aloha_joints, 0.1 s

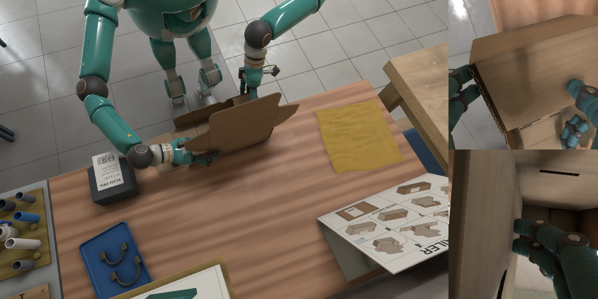R joints 89 50 -37 61 -54 69 8, 673 -84 840, 8 92 -38, -99 1 -16, 0, tips 0 -19 143, 12 -3 142, -12 -7 141. L joints 125 60 -75 103 -92 79 56, 576 74 866, 29 -15 -95, 92 -25 31, 93, tips 0 55 146, 12 -56 147, -12 -53 147. Torso joints 306. Base. Camera 975 -185 1646, -33 14 -93, 38 93 1
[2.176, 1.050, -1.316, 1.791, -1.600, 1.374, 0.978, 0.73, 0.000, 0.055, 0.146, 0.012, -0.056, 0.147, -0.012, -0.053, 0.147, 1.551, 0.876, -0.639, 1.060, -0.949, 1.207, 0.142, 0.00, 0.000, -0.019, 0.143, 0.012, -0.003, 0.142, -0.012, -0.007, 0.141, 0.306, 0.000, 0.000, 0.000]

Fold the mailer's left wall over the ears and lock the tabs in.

[2.151, 1.086, -1.288, 1.787, -1.535, 1.366, 0.775, 0.44, 0.000, 0.033, 0.146, 0.012, -0.039, 0.148, -0.012, -0.037, 0.148, 1.545, 0.864, -0.654, 1.038, -0.960, 1.218, 0.140, 0.00, 0.000, 0.005, 0.132, 0.012, -0.014, 0.136, -0.012, -0.017, 0.135, 0.306, 0.000, 0.000, 0.000]
